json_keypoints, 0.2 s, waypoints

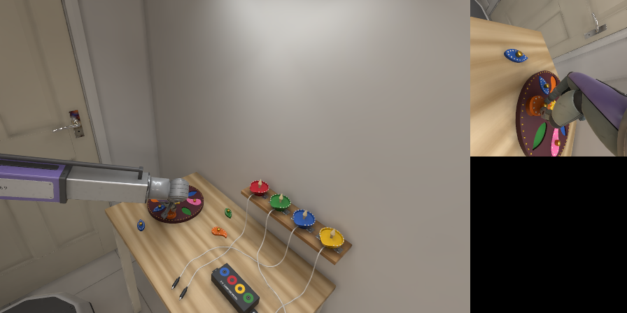R 670 -188 51, 36 10 -93, -28 96 0, 0, tips 16 37 121, 16 59 122, 7 33 70, -8 29 64, -17 31 57. Base. Camera 293 -934 825, 59 61 -53, 75 -66 8
{"arm": {"points": [626.2, -200.2, 162.3, 672.3, -197.7, 51.1, 666.8, -178.5, 51.0], "thumb": [15.6, 36.7, 121.1], "index": [16.2, 59.0, 121.7], "middle": [7.0, 32.6, 70.1], "ring": [-7.7, 29.0, 63.8], "little": [-17.1, 31.0, 56.5]}, "base": [0.0, 0.0, 0.000]}

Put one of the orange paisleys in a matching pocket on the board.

{"arm": {"points": [628.4, -201.3, 155.1, 673.5, -197.5, 43.5, 667.4, -178.4, 43.5], "thumb": [17.0, 49.9, 116.1], "index": [18.2, 46.4, 118.1], "middle": [6.9, 31.7, 71.5], "ring": [-8.0, 29.3, 62.4], "little": [-16.6, 31.0, 57.4]}, "base": [0.1, -0.3, 0.000]}
